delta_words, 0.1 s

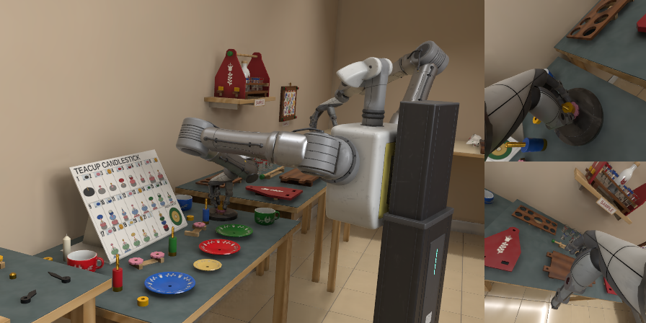R 365 239 2115, 0 100 0, -76 0 65, 104, tips 9 -10 133, 25 112 135, 7 113 135, -11 113 131. L -58 524 1849, 1 100 0, 76 0 -65, 21, tips 15 -30 134, 25 -68 135, 6 -66 135, -11 -47 60. Base. Camera 570, 1 19 98, 100 -5 0

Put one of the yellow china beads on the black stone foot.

R right 0 tipaway 0 L open 1t500500500i500500500m500499500r500501500 B500500500
